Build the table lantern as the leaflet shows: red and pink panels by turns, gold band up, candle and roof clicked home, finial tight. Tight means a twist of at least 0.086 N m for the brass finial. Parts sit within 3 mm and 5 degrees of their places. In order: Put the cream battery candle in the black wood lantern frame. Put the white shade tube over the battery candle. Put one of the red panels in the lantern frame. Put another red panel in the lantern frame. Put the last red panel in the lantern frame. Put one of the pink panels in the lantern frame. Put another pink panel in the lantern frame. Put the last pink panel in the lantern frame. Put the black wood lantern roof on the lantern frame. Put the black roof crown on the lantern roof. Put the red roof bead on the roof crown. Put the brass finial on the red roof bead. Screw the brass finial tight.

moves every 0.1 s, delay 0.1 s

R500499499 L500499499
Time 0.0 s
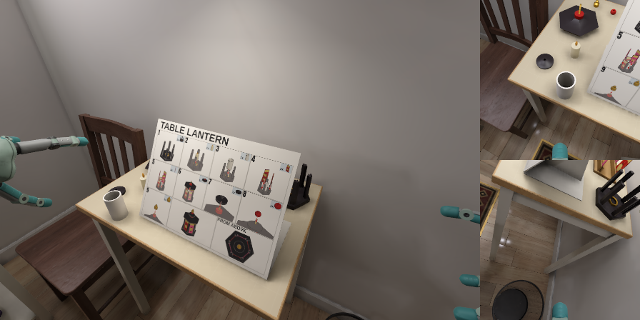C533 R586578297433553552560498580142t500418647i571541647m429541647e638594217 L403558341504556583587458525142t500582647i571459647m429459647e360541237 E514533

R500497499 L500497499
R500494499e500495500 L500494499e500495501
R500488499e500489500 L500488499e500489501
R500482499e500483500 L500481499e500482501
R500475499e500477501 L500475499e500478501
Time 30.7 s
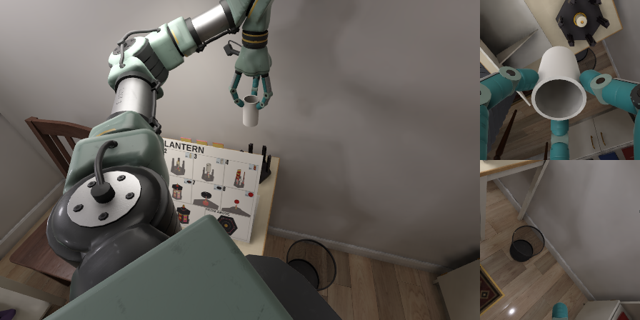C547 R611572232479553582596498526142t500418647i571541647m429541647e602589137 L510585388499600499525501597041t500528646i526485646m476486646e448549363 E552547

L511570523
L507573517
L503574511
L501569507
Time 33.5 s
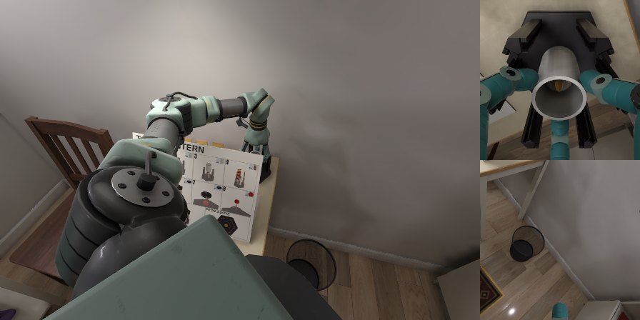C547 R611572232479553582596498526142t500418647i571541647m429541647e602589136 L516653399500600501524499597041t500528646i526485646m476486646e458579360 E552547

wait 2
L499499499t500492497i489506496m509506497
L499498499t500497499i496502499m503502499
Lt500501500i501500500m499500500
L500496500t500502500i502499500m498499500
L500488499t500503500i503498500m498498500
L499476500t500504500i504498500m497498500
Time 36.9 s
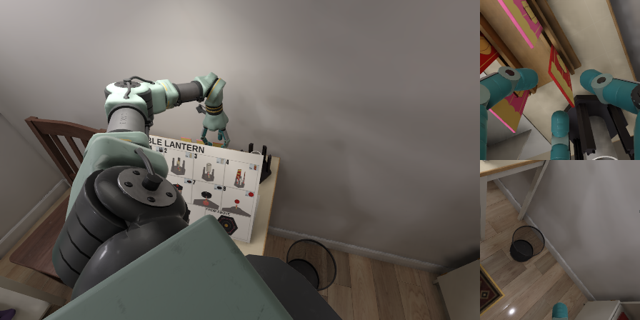C547 R611572232479553582596498526142t500418647i571541647m429541647e602589136 L478647412500600500523500597042t500528647i526485647m474485647e437568358 E552547

L499504499t500495500i496502500m504503500
Lt500495500i496502500m504502500
Lt500495500i496502500m505502500
Lt500495500i496502500m505502500
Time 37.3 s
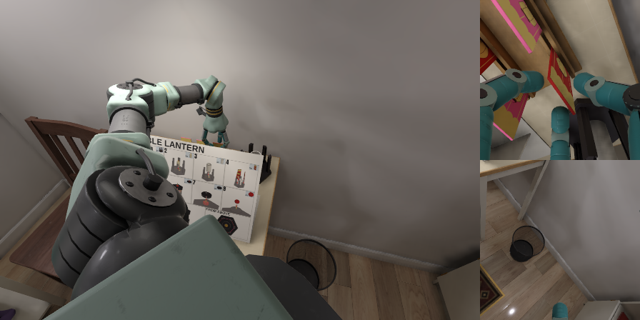C547 R611572232479553582596498526142t500418647i571541647m429541647e602589136 L478649412500600500523500597031t500522647i521488647m479488647e438569358 E552547

Lt500495500i496502500m504503500
Lt500495500i496502500m504503500
Lt500495500i496502500m504503500
Lt500495500i495503500m505503500
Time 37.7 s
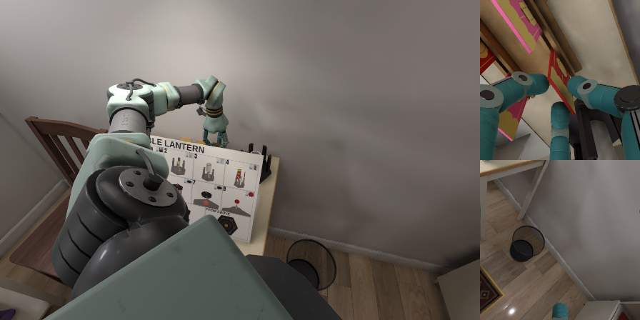C547 R611572232479553582596498526142t500418647i571541647m429541647e602589136 L478649412500600500523500597019t500515647i517490647m484491647e438569358 E552547

Lt500495500i495503500m505503500
Lt500495500i495503500m505503500
Lt500499500i495503500m501500500
L500498499i495503499m500500499
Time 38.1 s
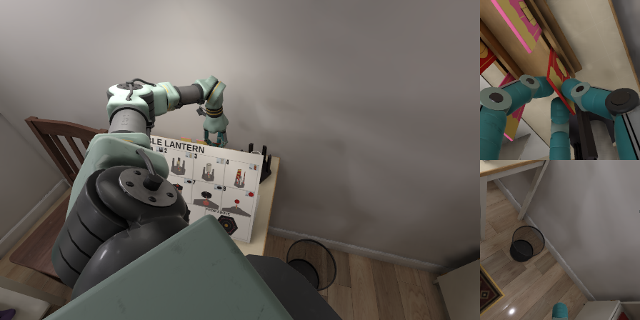C547 R611572232479553582596498526142t500418647i571541647m429541647e602589136 L478649412500600500523500597008t500510647i512493647m489494647e438569358 E552547

L500494499i494504499
L500488499t500492496i492505495m509506495
L500474499t500480488i480513484m523514484
L499462498500498500500t500470479i470519471m532519472
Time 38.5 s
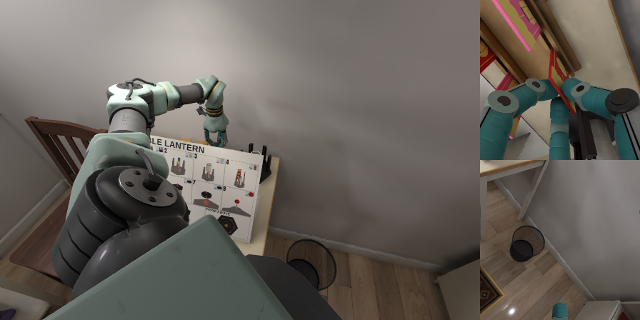C547 R611572232479553582596498526142t500418647i571541647m429541647e602589136 L478648412500600500523500597004t500510647i507495647m491494646e438569358 E552547

L501451498500492500500t500469477i468520466m533520467
L504447496500485500500i468520467m532520468
L512446493500479500500
L520450489500477500500t500471478
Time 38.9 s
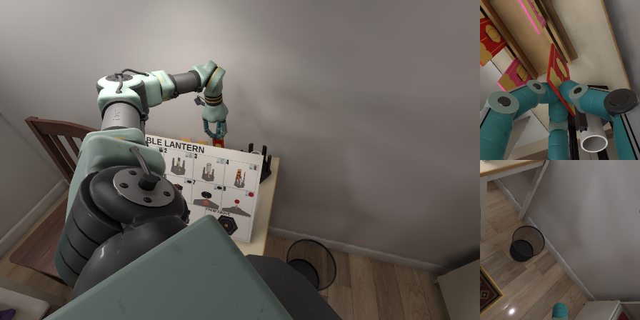C547 R611572232479553582596498526142t500418647i571541647m429541647e602589136 L479635412500600500517500599000t500508646i505495645m495495644e435563358 E552547

L530457485500476500500
L537465481500476500500
L543474478500475500500
L546480476500475500500
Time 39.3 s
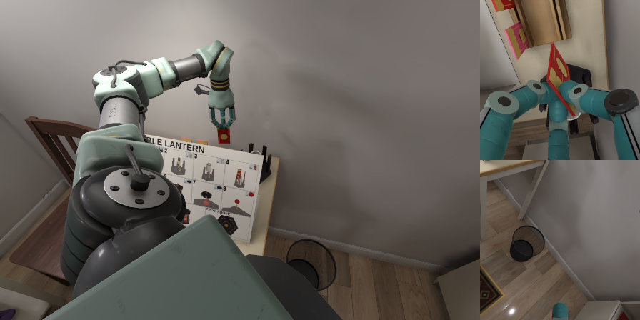C547 R611572232479553582596498526142t500418647i571541647m429541647e602589137 L487621408500600500491500600000t500508646i505495645m495495644e436560359 E552547

L549486476500476500500
L549489475499476500500
L550493475499476500500
L550496475499476500500
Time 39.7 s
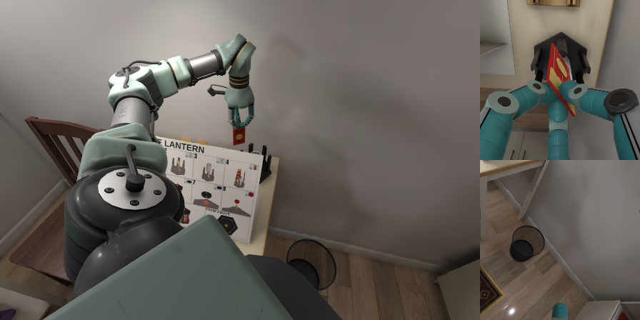C547 R611572232479553582596498526142t500418647i571541647m429541647e602588137 L502616401500600500464500593000t500508646i505495645m495495644e444562361 E552547

L549501476500476500500
L547507477500476500500
L537515481500478500500
L526520486500482500500
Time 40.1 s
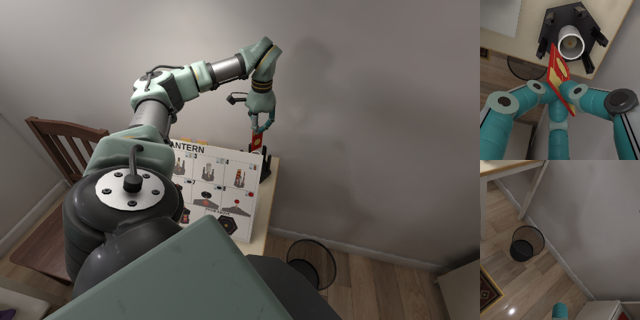C547 R611572232479553582596498526142t500418647i571541647m429541647e602589136 L518616393500600500441500581000t500508646i505495645m495495644e455566363 E552547

L513517492500488500500
hold
hold
hold
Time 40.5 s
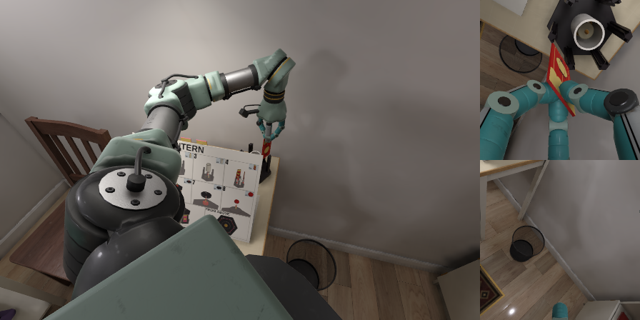C547 R611572232479553582596498526142t500418647i571541647m429541647e602589136 L525622390500600500428500570000t500508646i505495645m495495644e460571363 E552547

hold
hold
L499502500501501499500
L498506500
L498509500
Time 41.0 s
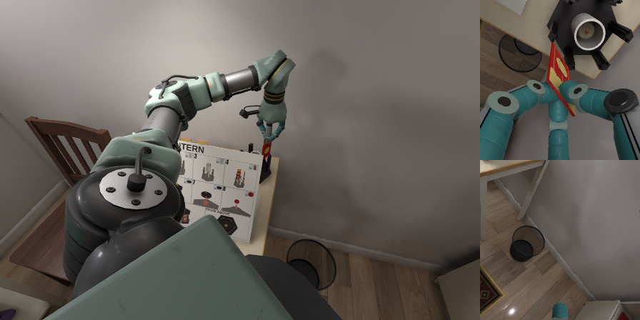C547 R611572232479553582596498526142t500418647i571541647m429541647e602589136 L525622390500600500428500570000t500508646i505495645m495495644e460571363 E552547

L498511500501500499500
L498511499
L499512499
L499518499
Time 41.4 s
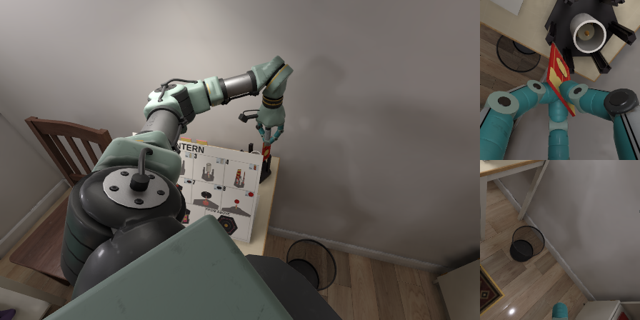C547 R611572232479553582596498526142t500418647i571541647m429541647e602589136 L524626390501600501428500570000t500508646i505495645m495495644e459573362 E552547

L499526499
L499533500
L499538499
L500539499
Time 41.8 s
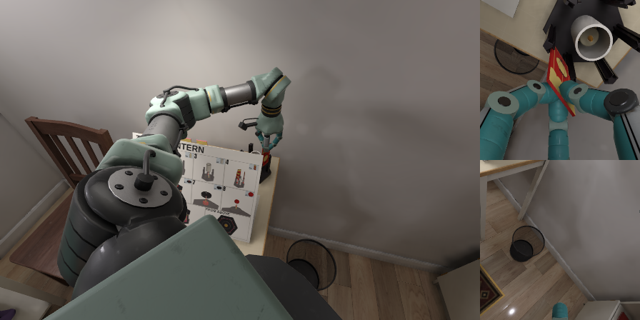C547 R611572232479553582596498526142t500418647i571541647m429541647e602589137 L524634390501600501428500570000t500508645i505495645m495495644e459576362 E552547

L500538499
L499530499
L499522499
L499512499
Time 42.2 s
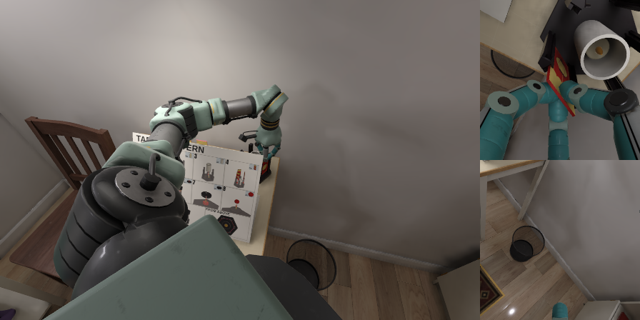C547 R611572232479553582596498526142t500418647i571541647m429541647e602589137 L524646390501600501428500570000t500508645i505495645m495495644e460583360 E552547

hold
hold
hold
hold
Lt500477485i474516477m525516478
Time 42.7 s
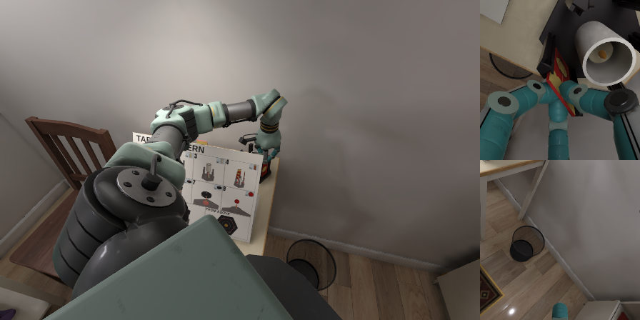C547 R611572232479553582596498526142t500418647i571541647m429541647e602589137 L525648390501600501428500570000t500508646i505495645m495495645e460584359 E552547

L499499500t500492496i490506494m510506494
Lt500501500i501500500m499500500
L499497500t500502500i501499500m498499500
L499487499t500503499i502499499m498499499
L498474499500501500500t500503499i503499499m497499499
L494457500500506500500t500513500i512495501m489495501
L487447501500512500500i512495501m489495502
